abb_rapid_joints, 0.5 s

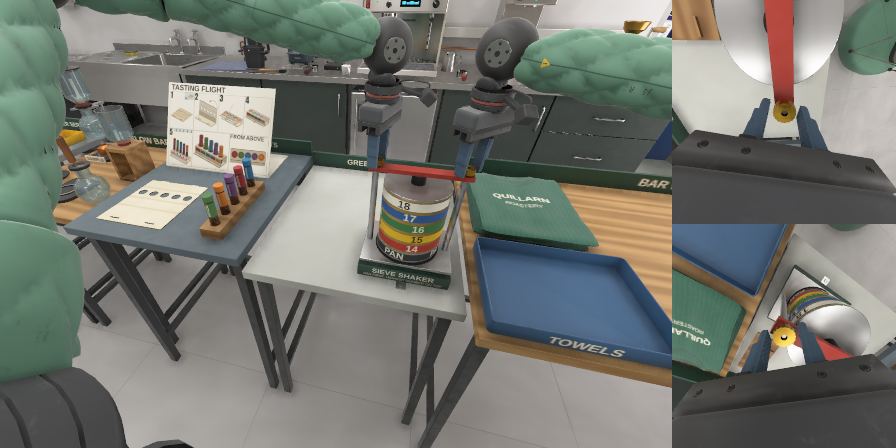R joints 102 27 -89 100 -78 95 -160, 748 10 275, 0 1 -100, -80 60 0, 39. L joints 132 41 -126 110 117 -75 139, 716 195 275, 0 0 -100, -99 11 0, 39. Torso joints 542. Camera 143 37 554, 72 32 -61, 41 -91 0
T_ROB_R: MoveAbsJ [102.4,27.3,-88.6,99.7,-78.4,94.6,-160.0], vmax, fine, tool0;
T_ROB_R: g_MoveTo 38.6;
T_ROB_L: MoveAbsJ [132.2,41.2,-126.4,110.4,116.8,-75.0,139.2], vmax, fine, tool0;
T_ROB_L: g_MoveTo 38.6;
Set_torso [541.6];

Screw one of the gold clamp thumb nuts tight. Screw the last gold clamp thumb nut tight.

T_ROB_R: MoveAbsJ [103.1,27.3,-89.4,99.6,-78.0,94.0,-143.6], vmax, fine, tool0;
T_ROB_R: g_MoveTo 19.6;
T_ROB_L: MoveAbsJ [131.3,41.7,-125.1,110.3,116.4,-75.8,131.5], vmax, fine, tool0;
T_ROB_L: g_MoveTo 19.6;
